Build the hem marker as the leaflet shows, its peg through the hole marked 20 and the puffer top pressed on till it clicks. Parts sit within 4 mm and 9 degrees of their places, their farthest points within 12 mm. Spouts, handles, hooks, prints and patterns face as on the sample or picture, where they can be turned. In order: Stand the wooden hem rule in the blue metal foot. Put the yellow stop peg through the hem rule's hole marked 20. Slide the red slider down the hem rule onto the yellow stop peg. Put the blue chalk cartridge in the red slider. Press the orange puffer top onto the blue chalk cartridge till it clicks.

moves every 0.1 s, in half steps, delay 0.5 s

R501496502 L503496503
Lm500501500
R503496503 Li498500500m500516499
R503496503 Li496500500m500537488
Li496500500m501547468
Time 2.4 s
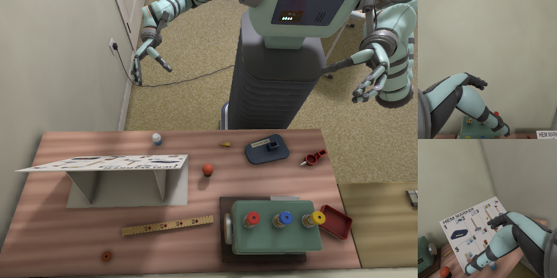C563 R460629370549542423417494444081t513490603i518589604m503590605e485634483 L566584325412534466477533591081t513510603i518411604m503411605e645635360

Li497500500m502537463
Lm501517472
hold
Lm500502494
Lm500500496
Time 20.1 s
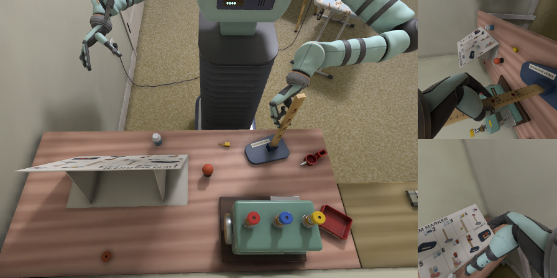C563 R419629385551542425419494441081t513490603i518589604m503590605e440634498 L559645338521568430596501530007t505475603i513448606m506462552e643605387

L497492518501504504500t504508501i500491500m500501504
L496486528502508508500t507513501i500489500m500502506
L500480529504516513500t506508501i500492499m500501507
L505474524504524520500t504503501m500500506
L511466516502524527500t502499500i500499500
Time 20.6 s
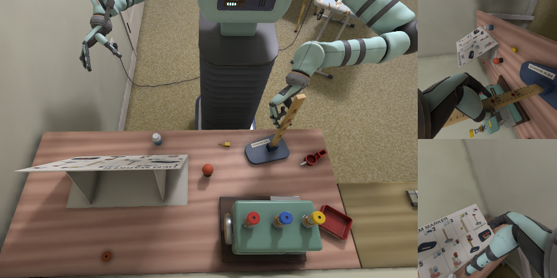C563 R419629385551542425419494441081t513490603i518589604m503590605e439634498 L558645338522569431596500530012t504478603i513445605m506462552e643605386

L514458512500524529500t502499500m500500503
L518446511498524528500
L519434509494520529500
L521422506490516530500
L521410500486512529500
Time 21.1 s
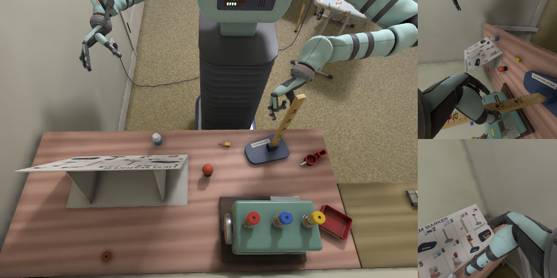C563 R419629385551542425419494441081t513490603i518589604m503590605e439634498 L558640344503572431598512516026t511487604i512435605m506463560e651599394

L517408488480502523500
L514416477477494515500
L508440470480488508500
L501468468482484501500
L499490475487486500500
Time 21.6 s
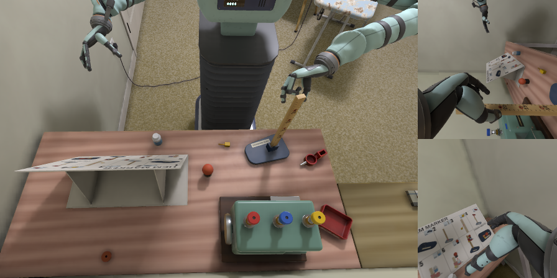C563 R419629385551542425419494441081t513490603i518589604m503590605e439634498 L562623346471565429592538497025t512486604i513435605m506464562e661588409

L499502484493492498500
hold
hold
hold
hold
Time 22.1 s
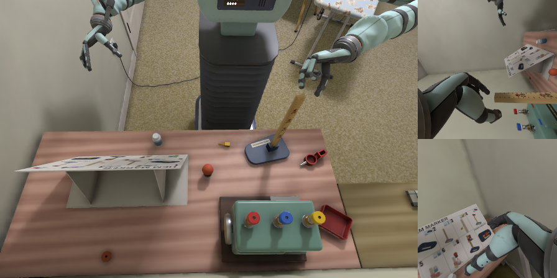C563 R419629385551542425419494441081t513490603i518589604m503590605e440634498 L564607339472548417589545496025t512486604i513435605m506464562e661593409

hold
L500504500
L501510498
L502512499
L501514502
L501516504
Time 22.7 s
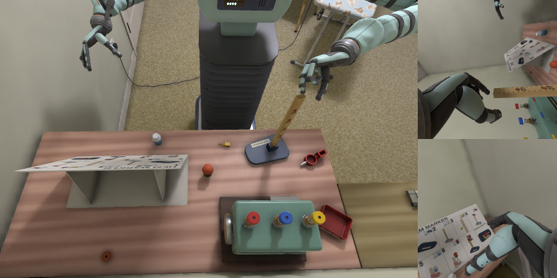C563 R419629385551542425419494441081t513490603i518589604m503590605e440634498 L564607337474547416590544497025t512486604i513435605m506464562e660595409

L504520505
L505522503i502505500
L506524500i503510500
L508526498i504516500
L507530496i505522500
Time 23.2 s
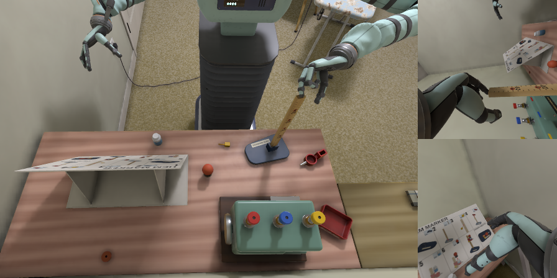C563 R419629385551542425419494441081t513490603i518589604m503590605e440634498 L564611337474547415590544497026t512486604i511432605m506464562e660598409

L507532496i506528501
L509534495503498495500i506533501
Li507537500
L506522492i507541498
Li507542496
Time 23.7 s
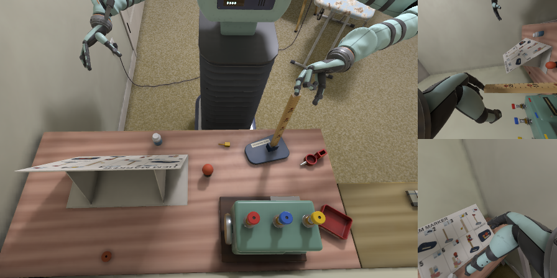C563 R419629386551542425419493441081t513490603i518589604m503590605e440634498 L565614338473545415589546496034t512487604i509416603m506464562e660603411

Li507542494
Li507539492
Li506536491
hold
hold
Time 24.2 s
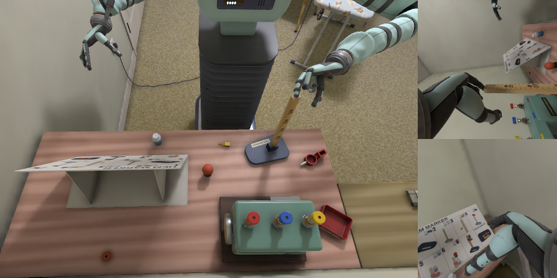C563 R419629386551542425419493441081t513490603i518589604m503590605e440634498 L566616339473545415588547497031t513487604i510423604m506464562e660606413

hold
L504518493
Li506528491
hold
Li505527491
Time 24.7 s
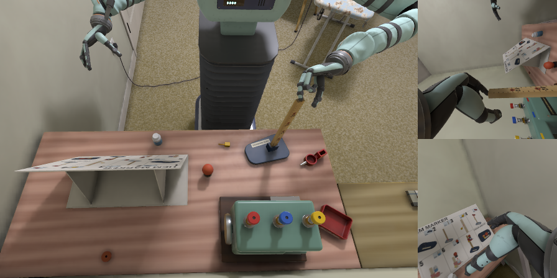C563 R419629386551542425419493441081t513490603i518589604m503590605e440634498 L566616338473545415588546496024t513486604i511436605m506464562e660605413

Li504527491
hold
Li505526492
Li505525492
Li506525493
hold
Li506524493
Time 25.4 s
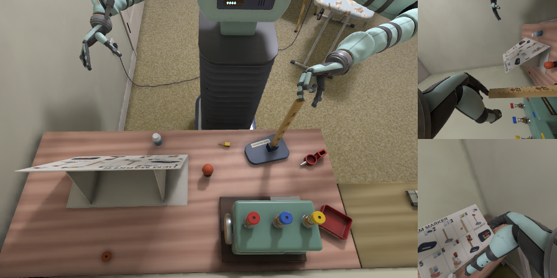C563 R419629386551542425419493441081t513490603i518589604m503590605e440634498 L566616338473545415589546496024t513486604i512437605m506464562e660605413

hold
Li504525493
Li504525493
hold
Li504525493
hold
Li504524493
Li504524494
hold
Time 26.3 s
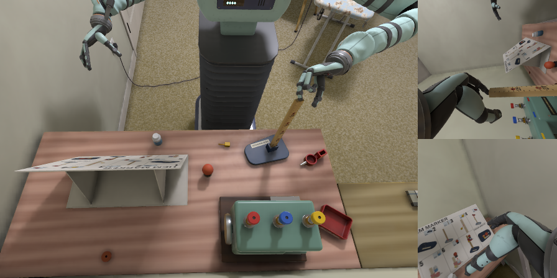C563 R419629386551542425419493441081t513490603i518589604m503590605e440634498 L566616338473544415588547496024t513486604i513436605m506464562e660605413

hold
L503514497503500495500
L502508499501500498500
L502500499502500499500
L502496499i504521494
L503492503501500498500
L504490507i501515495
L506494505i500509497
Li500502499
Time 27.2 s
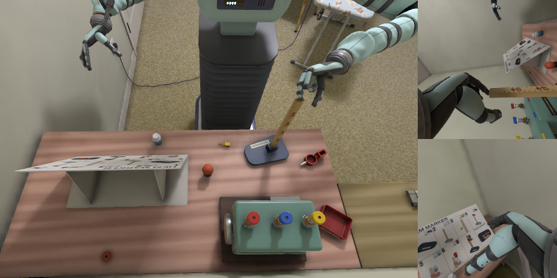C563 R419629385551542425419494441081t513490603i518589604m503590605e439634498 L566616339472544414588548496023t513486604i514439605m506464562e660606413

L501498502i499490503
Li497483504
Li496483503
hold
hold
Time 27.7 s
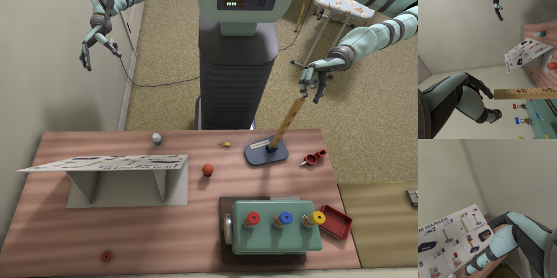C563 R419629385551542425419494441081t513490603i518589604m503590605e439634498 L566613339473544415588547496015t513486604i517455601m506464562e661603414

hold
Ri501500500
Rm501500500
Ri502500500m502500500
hold
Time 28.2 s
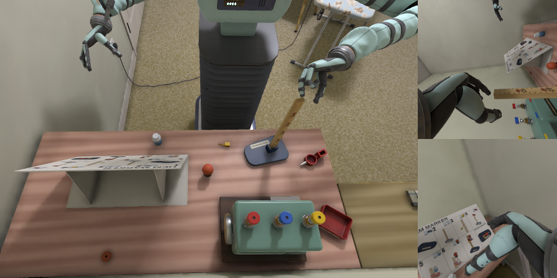C563 R419629385551542425419494441081t513490603i518589604m503590605e439634498 L566613339473545415588547496024t513487604i513436605m506464562e661603413

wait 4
Lt500501501i500498501
Lt500506501i501492502m499499510
Lt500514501i503485501m498488529
Lt500520499i505480499m499469540
Lt500518498i505486498m500451532
Li505490498m501461516
Lm501476502
Lm501489499
hold
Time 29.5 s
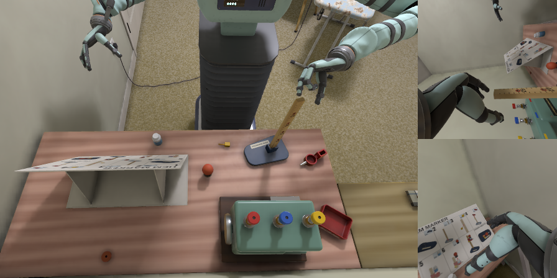C563 R419629385551542425419494441081t513490603i520589604m505590605e439634498 L566614339473545415588547496049t512499605i515421606m504455590e661603413

hold
hold
R500498500504498505500t500505501i500492501m500494500 L501496502504498505500t500491501i500505501m500506500
R498502494508494512500t500511501i500486501m500489500 L502496499510498512500t500485501i500511501m500512500
R496518480510490520500t500512501i500486501m500488500 L504496499516500520500t500486501i500512501m500512500
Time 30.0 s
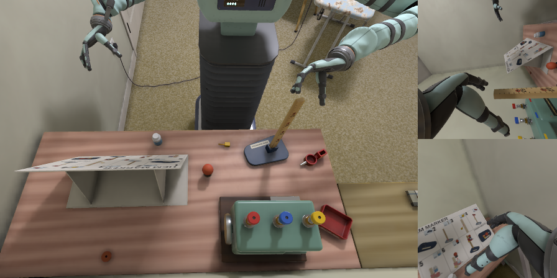C563 R419629385551542425419494441081t513490603i520589604m505590605e440634498 L566614339473545415588547496081t512510603i520411604m505412605e661603413

R495534464513488523500t500513500i500489500m500488500 L505494496520500525500t500489500i500511500m500512500
R503548449516486526500t500511500i500489500m500488500 L505496494523500527500t500489500i500511500m500512500
R513560438517484528500i500500499m500492500 L507496494523500529500t500488500i500511500m500512500
R526562434515484529500t500510500i500496500e479542429 L511498495523500529500t500488500i500511500m500512500
R539560436515486529500t500501500m500498500 L513498494523500529500t500490500i500511500m500511500
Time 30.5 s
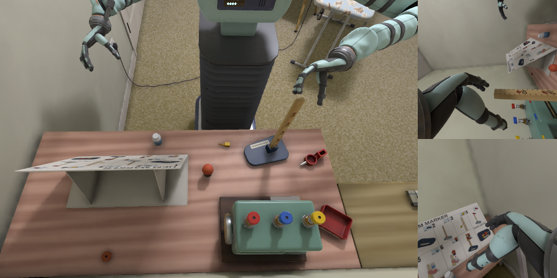C563 R419631383550550430423490437067t513499605i520576606m505580605e436633496 L567613339469548418584555501064t513498605i520421606m505421605e661605414

R553556440515488529500t500501500i500498500 L515498495523500529500t500497499i500503499m500502499
R565550445516488531500t501514498i500492499m500491498 L516500497525500528500t501485496i499508498m500508498
R575542452516488531500t500501500i500498500m500498500 L516502499525500528500t500499500i500503500m500502500
R583538458515488529500t500508499i500495500m500495500 L518504499525500526500t501490498i499507499m500506499
R589532463517488528500t499495501i500502501m500502501 L519508501525498526500t500505502i500499501m500499501
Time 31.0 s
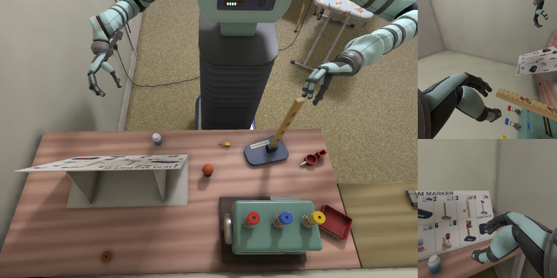C563 R424649366543572445437481425044t513512605i520568605m505569605e428642479 L568614338455556430567573515032t512482605i520437606m505438605e661609417

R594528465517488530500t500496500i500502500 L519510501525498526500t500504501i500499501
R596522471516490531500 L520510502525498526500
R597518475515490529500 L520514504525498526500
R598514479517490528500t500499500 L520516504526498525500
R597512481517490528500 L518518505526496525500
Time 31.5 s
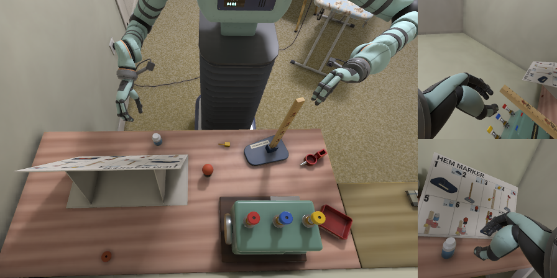C563 R445662353526589462452477415033t513518604i520563605m505564605e433654459 L573615337441557444546582535017t513473603i520444605m505444604e661611420

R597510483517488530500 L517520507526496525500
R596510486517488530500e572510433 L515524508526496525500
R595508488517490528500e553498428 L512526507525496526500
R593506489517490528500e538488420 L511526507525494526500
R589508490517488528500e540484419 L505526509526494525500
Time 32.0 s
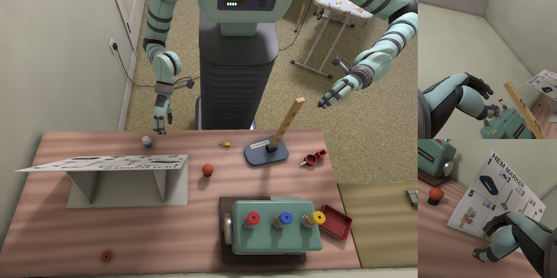C563 R471668346501597477467479408040t513513604i520566605m505566605e450663438 L578620338428553456524579556024t513479604i520442606m505442605e662613425

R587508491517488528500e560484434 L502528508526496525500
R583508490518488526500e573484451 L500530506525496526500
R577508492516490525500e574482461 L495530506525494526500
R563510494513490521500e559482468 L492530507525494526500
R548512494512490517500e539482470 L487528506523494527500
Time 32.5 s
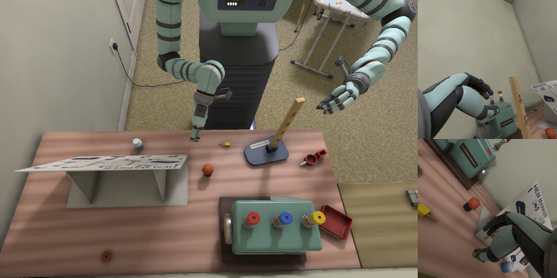C563 R497671343474596492482487403040t513513604i520566605m505566605e465662418 L581627340417543465502566575024t513479604i520442606m505442605e661619431

R530512497507494510500e519484473 L480528502523496527500
R516510499504496505500e507490481 L477528501523496529500
R506504500e501494489 L474528497523496529500
L470528497523496527500
L463526496523496527500
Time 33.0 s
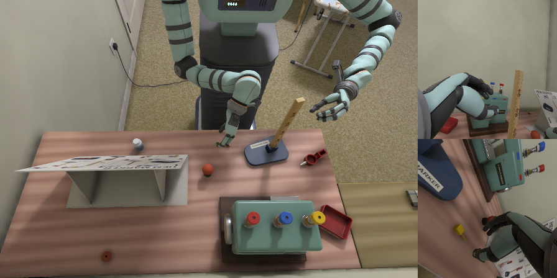C563 R515674340452588502493498400040t513513604i520566605m505566605e482657407 L580636341409528469484545588024t513479604i520442606m505442605e656630435

L460524493521496527500
L457518490518498524500
L457512490514500519500
R498498501 L462506493510500512500
L473502494506498507500
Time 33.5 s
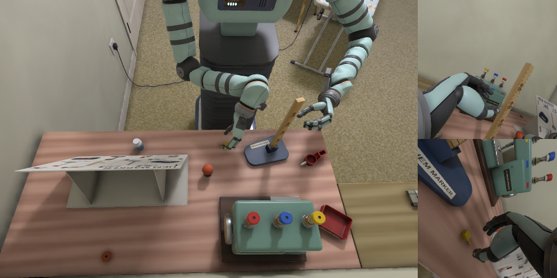C563 R518676340450587502495500400040t513513604i520566605m505566605e483656405 L572644340405510470472518594024t513479604i520442606m505442605e645644437

L485498498
hold
hold
hold
hold
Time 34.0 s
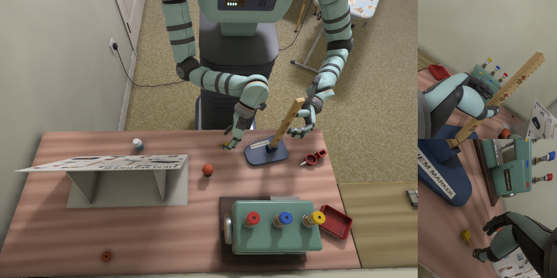C563 R518676340450587502495500400040t513513604i520566605m505566605e483656405 L562647337405498469469502595024t513479604i520442606m505442605e631655437

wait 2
R497496503
L496498501
hold
R499496502
L499496502
hold
R502502501t500505500i500495500m500495500
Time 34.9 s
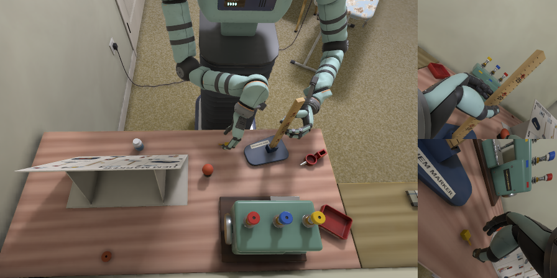C563 R518676340450587502495500400040t513513604i520566605m505566605e482656405 L561648337405498469469501595024t513479604i520442606m505442605e629656437

R513512500
R517524501t500505500i500495500m500495500
R515534502500498500500t500504500i500495500m500495500
R509532502t500504500i500495500m500495500
R499522502t500504500i500495500m500495500
R494510502t500504500i500495500m500495500
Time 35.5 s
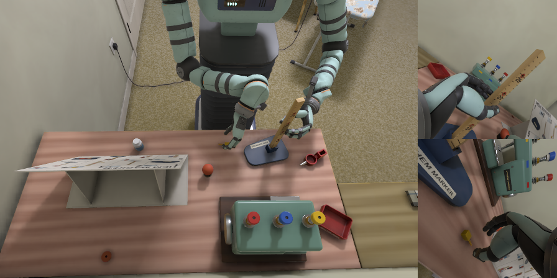C563 R519677340450587502495500400034t513516605i520562605m505562605e483656405 L561648337405498469469501595024t513479604i520442606m505442605e629656437

R496502501t500504500i500495500m500495500
Rt500505500i500495500m500495500
Ri500495500m500495500
Rt500505500i500495500m500495500
Rt500505500i500494500m500494500
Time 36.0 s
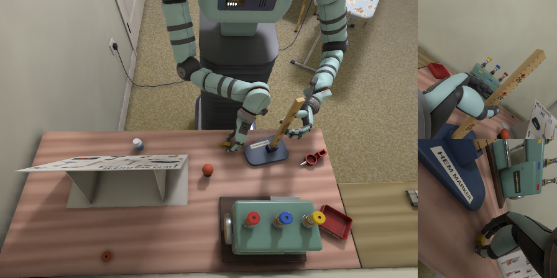C563 R521685340450586502495500400021t513521605i520555605m505555605e483656404 L561648337405498469469501595024t513479604i520442606m505442605e629656437

Rt500502499i500498499m500499499
Rt500511497i499495498m500495497
Rt502521492i498491496m499491495
Rt502523491i498490496m499490495
Rt502518493i499492497m499492496
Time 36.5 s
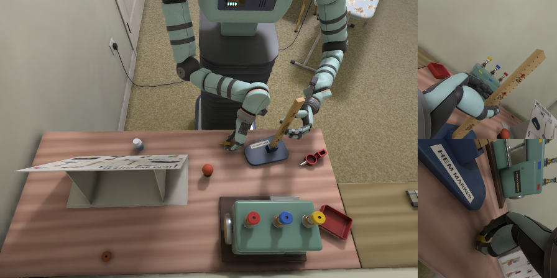C563 R521685340450587502496500400012t513525605i520550606m505549606e483656404 L561648337405498469469501595024t513479604i520442606m505442605e629656437

R499490502502498499500i499491497 L497496503
R501478502502492499500 L493494504499502498500
R507468502502482499500t501517494 L491494505501504498500
R512464505502472499500e478494484 L491496505503502497500
R514464506502468499500e473492481
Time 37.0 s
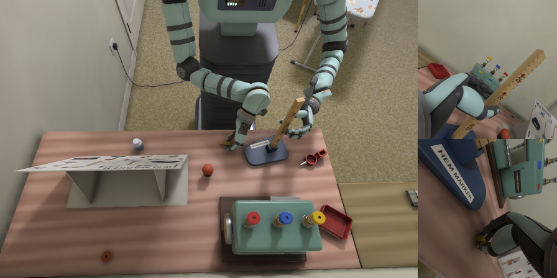C563 R521685340450587502496500400009t513527604i520549605m505549605e483656404 L561648337405498469469501595024t513479604i520442606m505442605e629656437

R516464506502466499500t502518493i498490496m500491495e473492481
R519464507502466499500t502517494i498491496m500491496
R519462509504466499500
R519458509503464497500m500492496
R520456511501464498500
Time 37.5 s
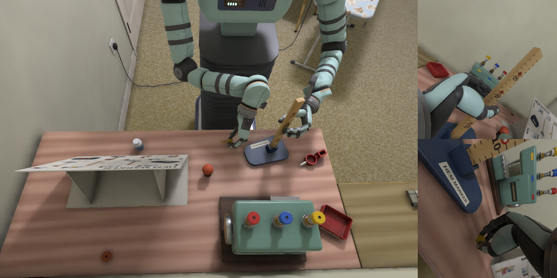C563 R524677340451587494515502401009t513527604i521549606m504549605e479655402 L560647337405500470470501595024t513479604i520442606m505442605e628657437

R520454511502466499500
R522452512502466499500e490482474
R523452514500466500500e484476467 Le503498497
R523450514500464500500t502518494m499491496e482468462
R524450516499464498500t502521492i497489496m499490495e482466462
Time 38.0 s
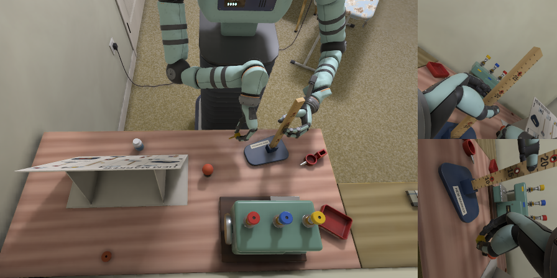C563 R530667342456588480547503412009t513527604i520549605m505549605e473652397 L560647337405500470470501595024t513479604i520442606m505442605e628657437

R524454516499466498500t502523490i497488495m499489494e486470469
R521458515499466498500t502524490m500488494
R521460515499464498500t502521492i498489496m500490495
R521466513499464498500t501516494i499491496m500492496
R521468513499466496500i499491497
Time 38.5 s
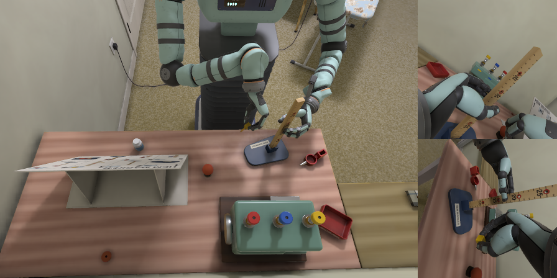C563 R537654345466588466574503433009t513527604i520549605m505549605e470646389 L560647337405500470470501595024t513479604i520442606m505442605e629657437

R518472511499466496500t501517494
R517476509497464497500
R517478509497464497500
R517482507499466496500
R516486506499466496500
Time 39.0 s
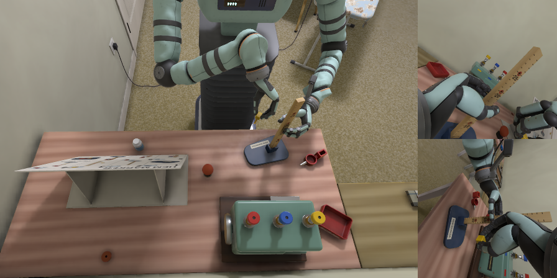C563 R544644348481588456592501461009t513527604i520549605m505549605e467639383 L560647337405500470470501595024t513479604i520442606m505442605e629656437

R516488506497464497500
R514490504497466497500
R513492500497466497500
R514494498499468496500
R511496497499474496500
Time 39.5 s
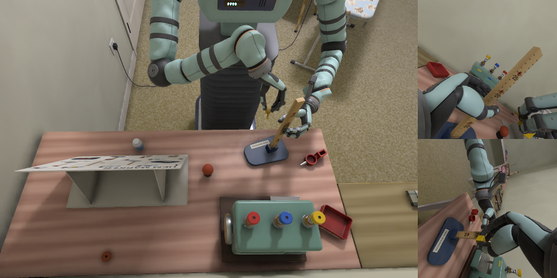C563 R550640350499587451600498494009t513527604i520549605m505549605e464635380 L560647337405500470470501595024t513479604i520442606m505442605e629656437

R509496495498482499500e506502498
R507496494499488498500
R503498495499494498500
hold
hold
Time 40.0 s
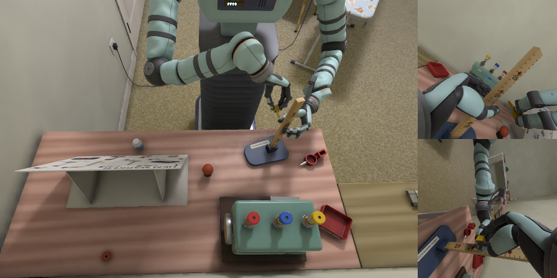C563 R554638349517586451597495524009t513527604i520549605m505549605e462632378 L560647337405500470470501595024t513479604i520442606m505442605e629656437

R499496502
hold
hold
hold
hold
R501498502499496502500
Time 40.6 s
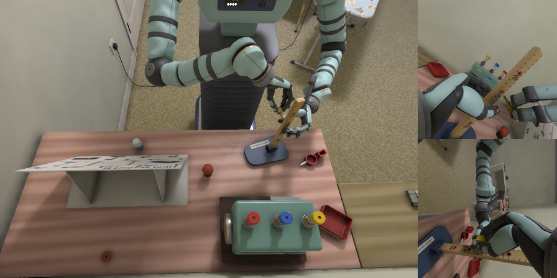C563 R556638348520585452595494530009t513527604i520549605m505549605e463633378 L560647337405500470470501595024t513479604i520442606m505442605e628657437

R502498501495492504500
R504496501495490504500
R504496501495492504500
R501496498
R502496493
R502496491
R502496491
R502498491
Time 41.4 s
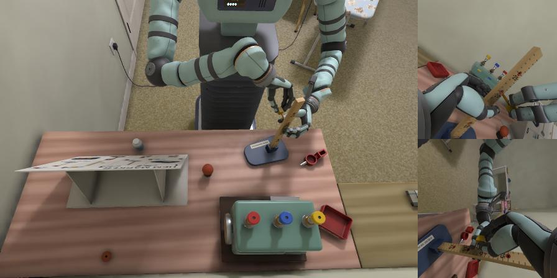C563 R557638348521584450594498535009t513527604i520549605m505549605e464631377 L560647337405500470470501595024t513479604i520442606m505442605e628657437

R502498491 Li500501499
R501496496500500500500t501518493i498490496
Rt501521492i498489495m500491496 Lm500502500
Rt502523491i498488495m500490495 Li500503499m500503500
Rt502524490i498487495m499489495
